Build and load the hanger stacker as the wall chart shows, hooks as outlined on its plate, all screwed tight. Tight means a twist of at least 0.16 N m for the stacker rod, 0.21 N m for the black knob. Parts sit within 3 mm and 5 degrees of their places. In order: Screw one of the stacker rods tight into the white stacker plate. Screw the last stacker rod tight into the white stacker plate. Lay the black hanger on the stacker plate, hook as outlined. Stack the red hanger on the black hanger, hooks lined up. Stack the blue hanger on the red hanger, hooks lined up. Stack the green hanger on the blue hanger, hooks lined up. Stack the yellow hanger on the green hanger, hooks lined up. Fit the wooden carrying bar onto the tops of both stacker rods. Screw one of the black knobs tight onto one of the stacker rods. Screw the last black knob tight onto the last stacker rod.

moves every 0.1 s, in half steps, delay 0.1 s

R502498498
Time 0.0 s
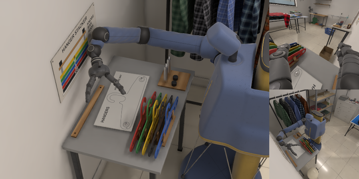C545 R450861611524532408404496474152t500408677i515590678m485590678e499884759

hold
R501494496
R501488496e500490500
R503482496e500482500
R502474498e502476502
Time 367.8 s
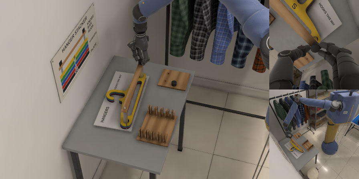C545 R496885703500600499442500582028t500476676i515528677m485525677e572722668

R506496503500390500500
R502496502500390500500t500499500i500499500
R502496502500390500500
R502496502498388500500
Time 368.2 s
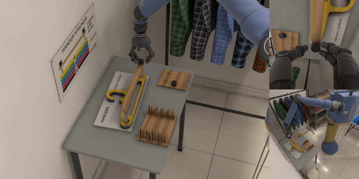C545 R496885704501600500401501515037t500470676i515529678m485528678e564716664

R502498500498390500500
R500498500500388500500m500501500
R500496500500388502500e462506480
R498496500500390502500
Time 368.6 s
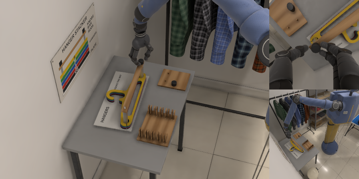C545 R496885704501600500423501437037t500470676i515529678m485528678e556712658

R498496500500390500500
R498498500500390500500
R496496497500390500500
R499496496500388500500
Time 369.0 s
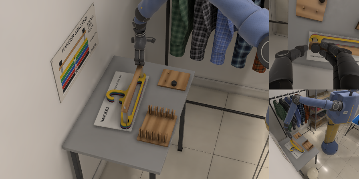C545 R495885704500600501494501400037t500470676i515529678m485529678e549710654

R501496496500390500500
R500496498498392502500
R501496496498394502500
R501496496500394500500
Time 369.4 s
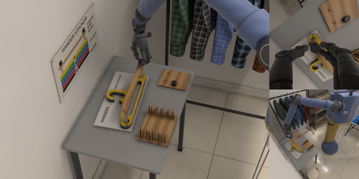C545 R494885704500600500569500427037t500470676i515529678m485529678e543709649

R501496496500396500500
R501496496500394500500
R503496494500394502500
R505496495498394502500e481520489
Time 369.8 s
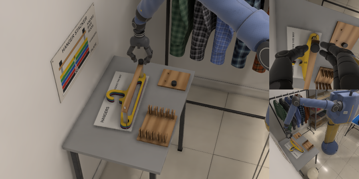C545 R494885703500600500600500497037t500470676i515529678m485529678e537709644

R505496497498396500500
R506496499500394500500
R506496499500394502500
R507496497500394502500
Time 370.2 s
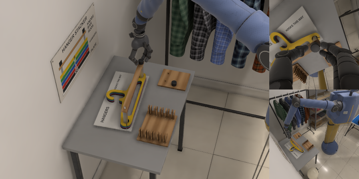C545 R494885702500600500572500569037t500470676i515529678m485529678e533709640

R507496497500394500500
R506496499500394500500
R506496501498394500500
R506496501498394500500
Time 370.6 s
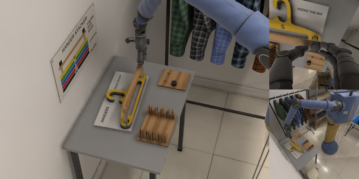C545 R495885702500600500502500600037t500470676i515529678m485529678e528710636

R506496501500396500500
R504496501500422500500
R504496501500464500500
hold
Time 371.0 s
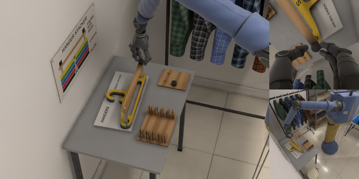C545 R496885702501600500435500576037t500470676i515529678m485529678e523712631

hold
hold
hold
Rt500505500i500495500m500494500
hold
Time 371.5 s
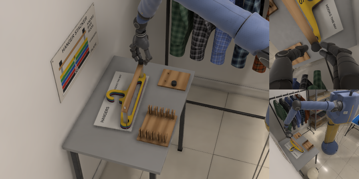C545 R496885702501600500433500574037t500470676i515529678m485529678e523713631

R502498498500502500500t500505500i500495500m500494500
Rt500505500i500500499m500494500
R502496498500504502500t500505500m500494499
R502496498500506502500t500505500m500500499
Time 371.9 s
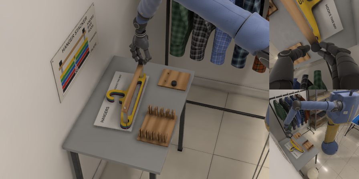C545 R496885702501600500434500575025t500477676i515526678m485523679e523713631

R502498498500516500500t500501500i500499500m500498499
R502498498500532500500t500509496i500491498m500490497
R500496498500564500500t500518492i500484496m500481494
R500496498500592500500t500518492
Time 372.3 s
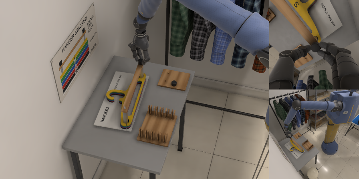C545 R495885702500600500449500586022t500479676i515525678m485522678e524712632

R500496498500604500500t500519492i500485495m500483494e530506533
R500496498500608500500t500523490i500483494m500481493
R498496498500608500500t500526488i500481493m500479492
R498496500500610500500
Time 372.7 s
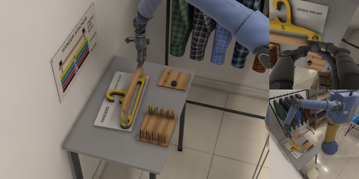C545 R495885702500600499524501597020t500480676i515524677m485520678e529710637

R498498500502608500500
R500498502502608500500
R500496502500608500500
R501498504500608500500
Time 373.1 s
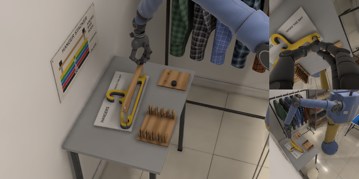C545 R494885702500600500586500551019t500480676i515524677m485520678e534709641

R501498504502608500500
R503498505502608500500
R503498505500608500500e526522526
R505498505500608500500
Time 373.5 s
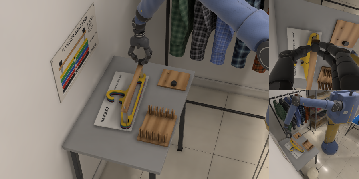C545 R494885703500600500596500473019t500480676i515523677m485520678e538708645

R507498505502608500500
R508498503502610500500
R508498503500608500500
R510498501500606500500
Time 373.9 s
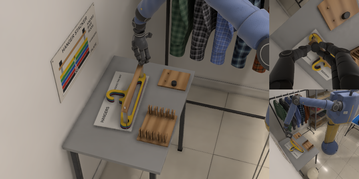C545 R494885704499600500547500412019t500480676i515523677m485520678e545709650

R510498501502608498500
R510498499502608498500
R510498498500610500500
R510498498500608500500e525532524
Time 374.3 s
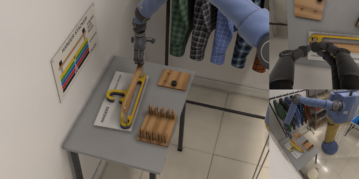C545 R495885704500600500469500405019t500480676i515524677m485520678e551710655

R509498495500608498500e525532522
R509498495500608498500
R507498493500608498500
R505498493500610498500
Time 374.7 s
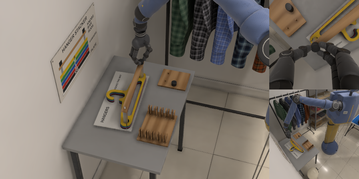C545 R496885704500600500410500457019t500480676i515524677m485520678e558713660

R505498493500612498500
R503498492502594500500
R503498494500570500500
R503498494500556498500
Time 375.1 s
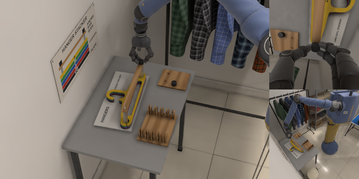C545 R496885704500600500404500529019t500480676i515524677m485520678e565716664

R501496494500554498500
R501496494500552500500
R501498494500550500500t500524488m500480492
R501498496500534500500t500519491i500485495m500484494
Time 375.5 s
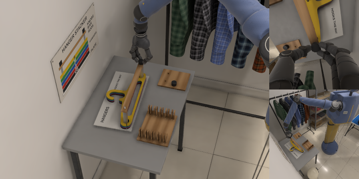C545 R496885703500600500423500564019t500480676i515524677m485520678e569719667

R501496496500516500500t500521490i500483494m500482493
Rt500524488i500481493m500480492
Rt500525488i500480493m500479492
hold
R501496496498520500500
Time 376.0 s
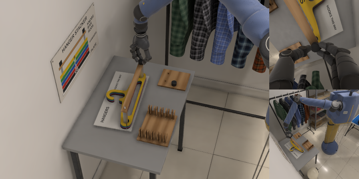C545 R496885703500600500430500572019t500480676i515524677m485520678e571720668

R499496496498542500500
R501496496500538500500
hold
R500496498500506498500
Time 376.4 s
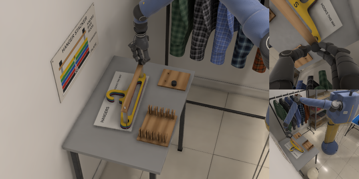C545 R496885703500600500446500584019t500480676i515523677m485520678e572722669

hold
hold
Rt500522490i500483494m500482493
Rt500509497i500493498m500492498
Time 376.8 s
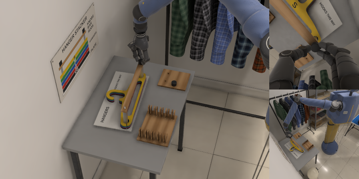C545 R496885703500600500447500585021t500479676i515524677m485521678e572722668

Rt500499500i500501500m500501500
Rt500498500i500502500m500502500
Rt500498500i500503500m500503500
Rt500497500i500504500m500503500
Rt500488500i500511500m500512500
Rt500488500i500509500m500513499
Ri500504500m500509500
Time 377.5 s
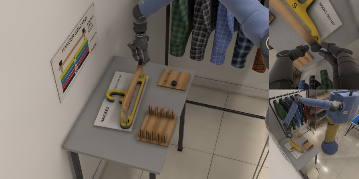C545 R496885703501600500448501585039t500470677i515532678m485529678e572722668

Rm500503500
hold
hold
R503494496
R503474496500498502500
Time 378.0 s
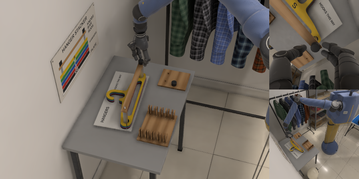C545 R496885703501600500448501585048t500464676i515534678m485535678e572722668

R505448497504496503500
R521452493517476509500e539468510
R540476488532450517500e551454510
R551500485536432515500e536456503
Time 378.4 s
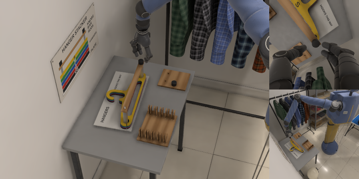C545 R499878702495600508438491578048t500464676i515534678m485535678e579716670

R553510484537426509500
R551518485536426499500
R548520487536424491500
R549522485531424484500
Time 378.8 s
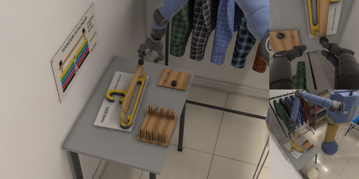C545 R509880700481594528408473528048t500464676i515534678m485535678e584706670

R548518487527424480500
R550518487526424476500
R549520485522424471500
R549522485515424466500e448508480
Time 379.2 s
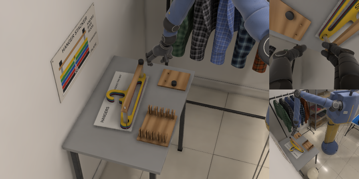C545 R519885698477591535406488469048t500464676i515534678m485535678e576701666

R551522485509424463500e456510483
R551526483503424464500
R551526483497424465500
R553528482489426466500
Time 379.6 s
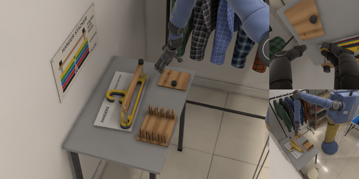C545 R530891695483594529437512423048t500464676i515534678m485535678e568701662

R555528482483426465500
R549528485476434470500
R541532486471444476500
R525534492476462484500
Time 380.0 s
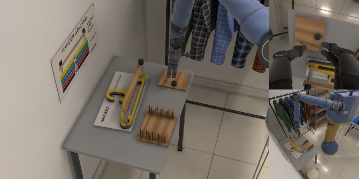C545 R541898691495599510487509401048t500464676i515534678m485535678e559704658

R513536494487482492500
R505526497
R502508498
R502498498500500500500
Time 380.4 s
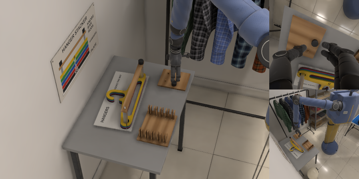C545 R543905690500600501501501400048t500464676i515534678m485535678e553712657

hold
hold
hold
hold
hold
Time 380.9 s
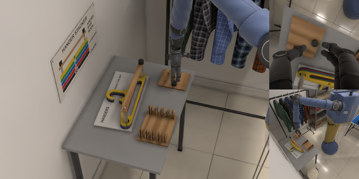C545 R543905690500600500501500400048t500464676i515534678m485535678e553712657

R500498498
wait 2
R499516496
R497536495
R497544495
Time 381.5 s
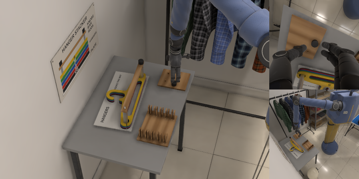C545 R543908690500600500501500400048t500464676i515534678m485535678e552714657

R500538500
R502532498
R502526498e470544485
R503516496e472538486
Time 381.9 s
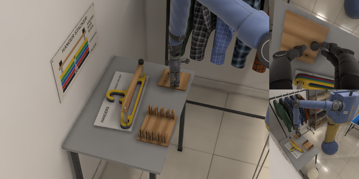C545 R543916690500600500501500400048t500464676i515534678m485535678e548723655

Re487524494
hold
hold
hold
